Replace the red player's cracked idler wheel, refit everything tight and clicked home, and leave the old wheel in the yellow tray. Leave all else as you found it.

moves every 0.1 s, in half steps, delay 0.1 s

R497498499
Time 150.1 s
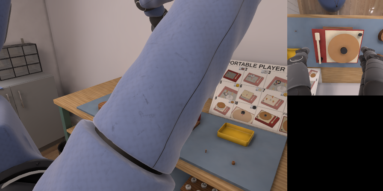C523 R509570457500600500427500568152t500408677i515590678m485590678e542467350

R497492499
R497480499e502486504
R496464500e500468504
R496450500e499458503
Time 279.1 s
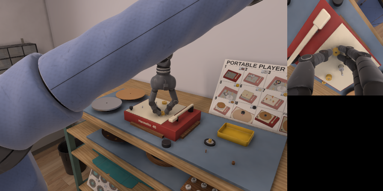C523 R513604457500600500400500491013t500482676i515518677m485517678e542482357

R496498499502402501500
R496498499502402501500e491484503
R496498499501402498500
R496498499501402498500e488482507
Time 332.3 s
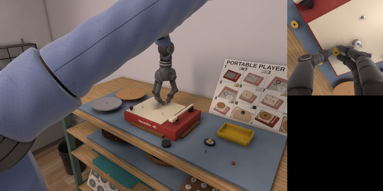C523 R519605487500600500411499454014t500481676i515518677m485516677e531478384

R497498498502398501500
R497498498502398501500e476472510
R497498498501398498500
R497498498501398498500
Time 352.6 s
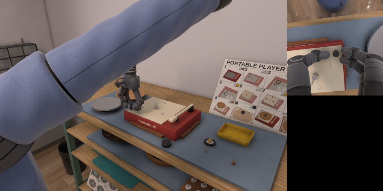C523 R476607471499600500437500577028t500474659i515524660m485524660e534484385

R497512501
R497506501
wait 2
Rt500504500i500495500m500496500
hold
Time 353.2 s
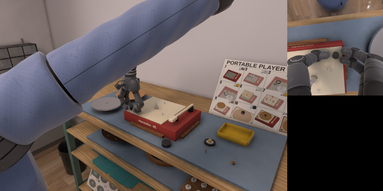C523 R476610471499600500436500577027t500474658i515524660m485524660e534486386

Rm500496500
Rt500503500i500495500m500496500
Rm500496501
Rt500503501i500495501m500496501
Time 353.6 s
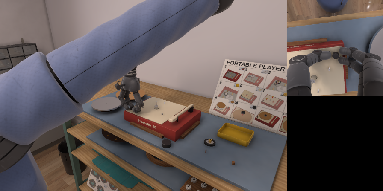C523 R476610471499600500436500577019t500478658i515519660m485519659e534486386

Rt500503501i500496501m500496501
Rt500504500i500495500m500495500
Rt500504500i500495500m500495500
Rt500499500i500498500m500495500
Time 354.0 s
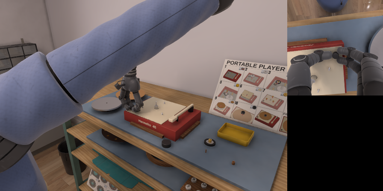C523 R476610471499600500436500577010t500482659i515514660m485515660e534486386

Ri500501500m500495500
Ri500501500m500495500
Rt500503499i500498499m500499499
Rt500508497i500494497m500497498
Rt500513494i500490495m500494496
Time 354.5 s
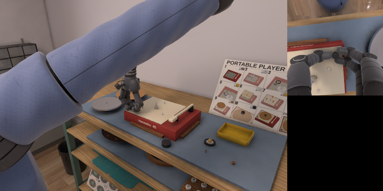C523 R476610471499600500436500577007t500481658i515513660m485509660e534486386

Rt500512494i500490495m500493496
Rt500512494i500489495m500493496
Rm500493497
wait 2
R498498499502500494500
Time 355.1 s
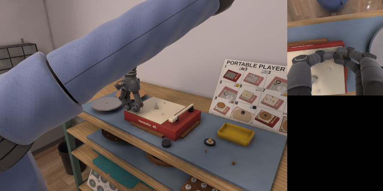C523 R476610471499600500437500577002t500485658i515512659m485507658e534486386

R499496497503500485500
R498494499504500483500
R497490501502500487500
R498486499501500491500
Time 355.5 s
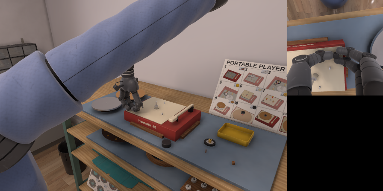C523 R477609471507600502437503577002t500485658i515511659m485507659e532484388

R498484499
R498482499t500513493i500488496m500493496e495486497
R498478499
R497472501
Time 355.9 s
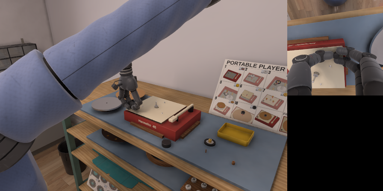C523 R477607471510600502437504577002t500485659i515511659m485507660e530481388

R497466501
R497460501
R497460501
R497466501t500513491m500492495e488474489
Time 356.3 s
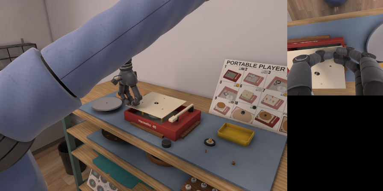C523 R477601471510599502437504577001t500485659i515511660m485507660e529477386

R497476498e481468492
R496484499e488480497
R497492501e497496501
Re501502503
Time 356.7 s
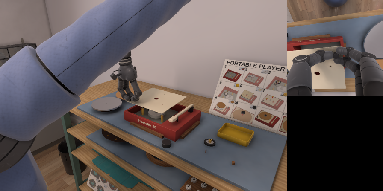C523 R477596471510599502437504577001t500485659i515511660m485506660e526472384

hold
R494498501
R482496505499502497500
R468492512501504496500
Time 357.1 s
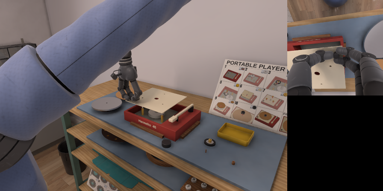C523 R477596471510599502437504577001t500485659i515511660m485506660e526472384

R451494522499504497500
R439496529e468498548
R426496535e459496557
R419496537e456496562
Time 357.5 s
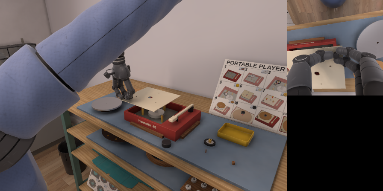C523 R468595475511599502439505579001t500485659i515511660m485506660e521471393

R414496538e451498566
R413498540501500498500e449502565
R413498540e446504565
R413496540e443502563
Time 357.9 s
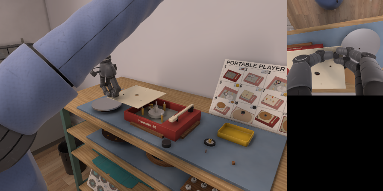C523 R450595483511599502439505579001t500485659i515511660m485506660e510470407

R413496540t500514490i500489496m500493496e443502560
R413498540e439504558
R413498540e438506557
R413498540e436508556
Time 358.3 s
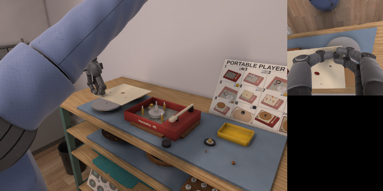C523 R431595492511599502439505579001t500485659i515511660m485507660e496470420

R415504539e434512555
R418514539e437518554
R437536530e452528550
R459554518e472536541
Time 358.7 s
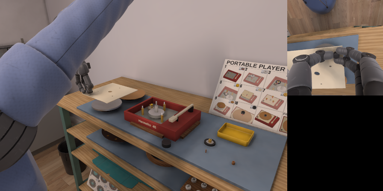C523 R413597500511599502439506579001t500485659i515511660m485507660e482472432

R481556507e489538531
R494546501e502532518
R498534496e504524512
R499524497e502518508
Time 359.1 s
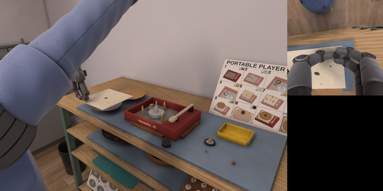C523 R408608503511599502439505579001t500485659i515511660m485507660e478480439

R498518499e502514508
R498516499e499514509
R498508499e499508504
Re499504502
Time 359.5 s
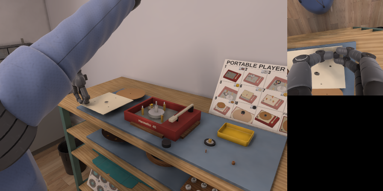C523 R408613503511599502439505579001t500485659i515511660m485507660e478483440

hold
hold
hold
hold
R498498499499500504500t500507495i500494498m500496498
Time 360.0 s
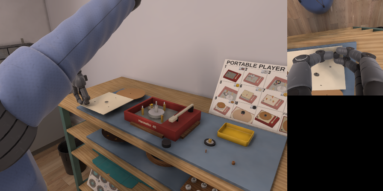C523 R408614503511599502439505579001t500485659i515511660m485507660e478483440

R498498499498500506500t500501500i500499500m500499500
R500498500497500508500t500498500i500501500m500501500
R498500499499500509500t500498500i500503500m500503500
R498500499498500511500t500497499i500504500m500504500
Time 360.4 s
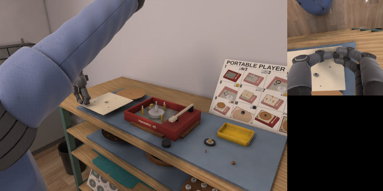C523 R408614503507600501439503579003t500484660i515512661m485507660e481484439

R497498498498500511500t500493500i500508500m500513500
Rt500488500i500514500m500521500
R498494499t500492500m500519500
R498490499i500506499m500509500
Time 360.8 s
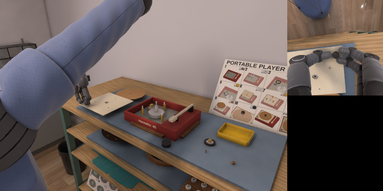C523 R408614503500600500438500579019t500477659i515520660m485518660e486487438

R498486499t500500499m500501500
R498480499i500499500
R498474499m500498500
R497472501
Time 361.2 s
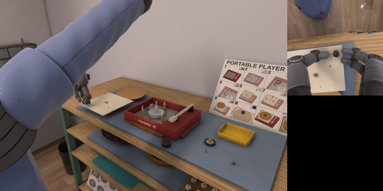C523 R408611503500600500439500579031t500473658i515526660m485526660e487486437

R497474501e497484493
hold
R498494499
hold
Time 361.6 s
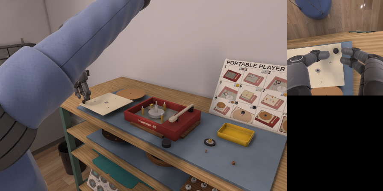C523 R408606503500600500439500579030t500473658i515526660m485525660e486482435

hold
R502480497500492500500t500504500i500495500m500496500
R512462496500480500500
R529458493500456500500t500504500i500495500m500495500
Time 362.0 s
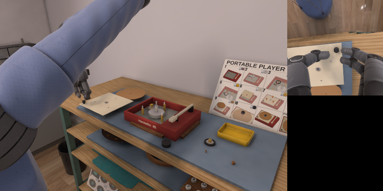C523 R409604503500600500435500576027t500475658i515524660m485524660e486481435

R546470490500434500500t500503500e516460462
R558482489500418500500t500501499i500498499e519458457
R563490489500412500500t500501500i500499500e521464459
R566494489500410500500t500502499i500497499m500497499e522470460
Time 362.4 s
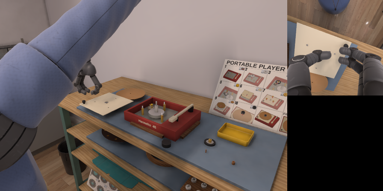C523 R419599501500600500406500535020t500478658i515520660m485520660e490472427

R565498486500410500500t500506497i500493497m500494497e519470462
R564498488500410500500t500501500i500499500m500499500e516472462
R563498489500408500500t500499501i500502501m500502501e512472465
R564498488500408500500m500503502e512474465
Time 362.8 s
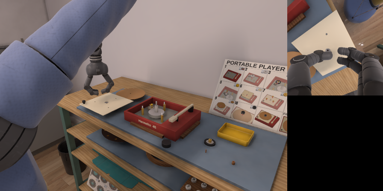C523 R434598498500600500405500468013t500481657i515516659m485517658e494465418

R564498488501410498500e509472465
R564498488501410498500e506474466
R564496488500410500500e504474469
R562498486500410500500e503474471
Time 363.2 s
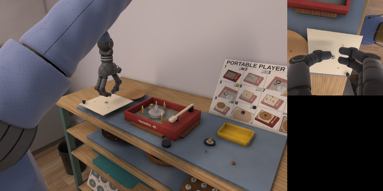C523 R449598496500600500446500416018t500479658i515519660m485519660e496459410

R561498488501410498500e500474471
R564498488501408498500e498478474
R566496489500408500500e495478475
R564498488500410500500e495478479
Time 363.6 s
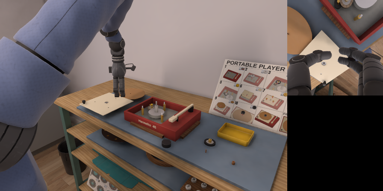C523 R463598493500600500512500401018t500479658i515519660m485519660e496453403

R562498486502410501500e493480481
R564498488502408501500e491480484
R563498489501410498500
R561498488501410498500
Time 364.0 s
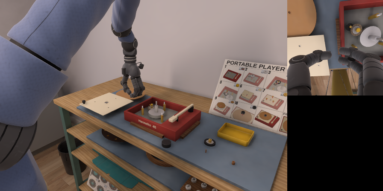C523 R478598491499600500572501430018t500479658i515519660m485519660e494448398

R561498488501410498500
R561496488500414500500e498494492
R558498489500418500500e522510488
R556506489502422501500e542524487
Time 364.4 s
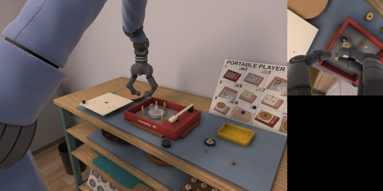C523 R491598488499600500599501488018t500479658i515519660m485519660e492444395

R554518488501424498500e550532490
R542528492501440498500e543536500
R521534497501462498500e532536510
R507526497500484500500e520526513
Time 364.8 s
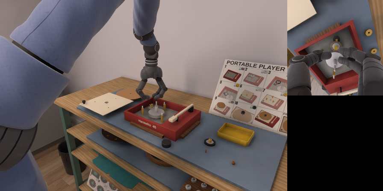C523 R502603487499600500593501537018t500479658i515519660m485519660e501450393

R498510499e509514508
R497498501501500498500e504506505
Re504506505
hold
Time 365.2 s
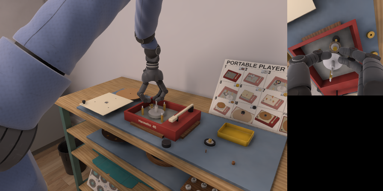C523 R503606486500600500591500541018t500479658i515519660m485519660e503452394

R498500499
R498506499e510514507
R497514498e520524506
R497518498e525530505
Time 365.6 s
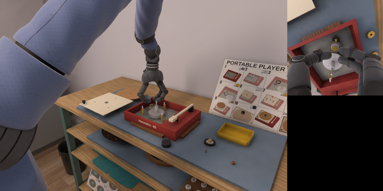C523 R503607486500600500591500540018t500479658i515519660m485519660e504453394

R498516499e527530503
R497512501e527528503
R498510499e525528505
R496506499e517520504
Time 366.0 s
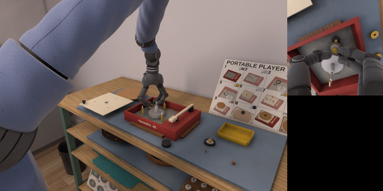C523 R503611486500600500591500540018t500479658i515519660m485519660e509458394

Re509514504
hold
hold
Rt500506500i500495500m500496500
hold
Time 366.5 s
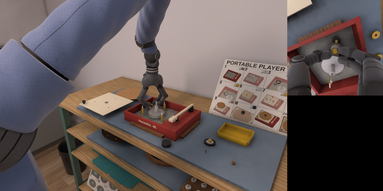C523 R503612486500600500591500541018t500479658i515519660m485519660e511460394

Ri500495500m500496500
Rt500504500i500495500m500495500
Rt500498500i500495500
Ri500495500m500495500
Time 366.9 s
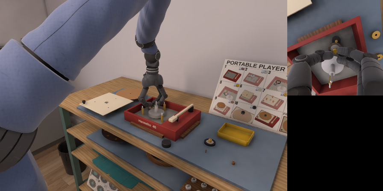C523 R503612486500600500591500540007t500485658i515514660m485514660e511460394

Ri500500499m500495500
Ri500501499m500495500
Rt500502500i500498499m500500499
Rt500504499i500496499m500500499
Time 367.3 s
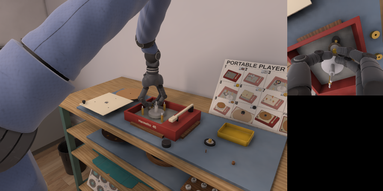C523 R503612486500600500591500540006t500482658i515513660m485509660e511460394

Ri500495499
Rt500503499m500499500
Rt500503498i500494498
Rt500504498m500498500
Ri500493497m500498499
Rt500505497m500498499
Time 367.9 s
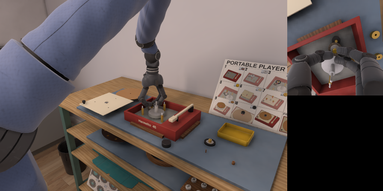C523 R503612486500600500591500540003t500485658i515513661m485507659e511460394

Rt500506497i500492497m500498499
Rm500498499
Rt500507496i500491496
R498498499
R498496499t500508496i500490495m500498499e511512502
R498492499e517516497
R498490499e519518496
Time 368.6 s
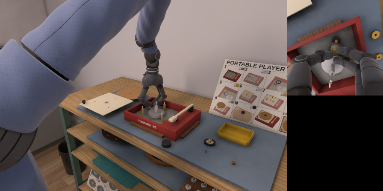C523 R503612486500600500591500540001t500485659i515513661m485505658e511460393

R498488499t500509495i500489495m500498500e519520496
R497488501e518518495
R497486501e517518497
R497486501t500510494i500487494m500499500e517516497
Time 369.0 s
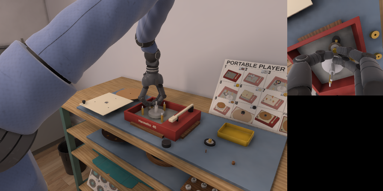C523 R503611486500600500591500540000t500486660i515513662m485503657e515463392

R497488501e517516497
R498492499e510514499
Rt500508495i500485491m500499500
hold
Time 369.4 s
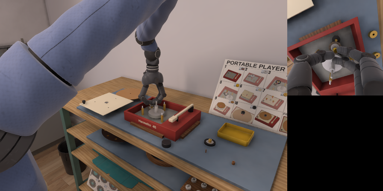C523 R503609486500600500591500540000t500488658i515514664m485502657e518465390

hold
R496492499t500506498i500485491
R497486501t500505498i500486491m500501500
R497482501t500504499
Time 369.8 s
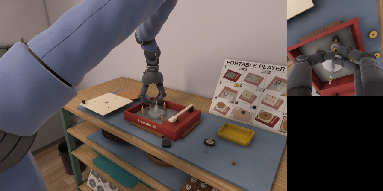C523 R503609486500600500591500540000t500488658i515514664m485502657e518465390

R497478501t500504498i500487491m500501501
R500464507498506499500t500503498m500501501
R503450521498518499500i500488492
R511454551500546500500
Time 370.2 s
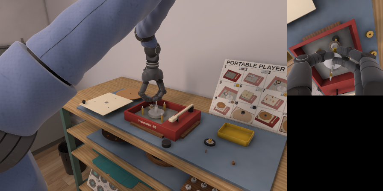C523 R503604487500600500592500539000t500486660i515513663m485503658e516463389

R521470579500572500500
R523488598498586499500
R525502602498590499500
R523524598498588499500
